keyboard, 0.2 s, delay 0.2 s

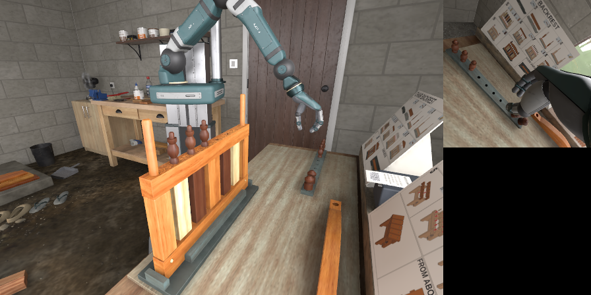R 322 223 807, -8 100 -1, 92 7 -38, 27, tips 15 26 124, 21 68 125, 4 68 125. Base. Camera 1199, -1 34 94, 100 2 0

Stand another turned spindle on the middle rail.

> d38 f18 w36 q3 l1
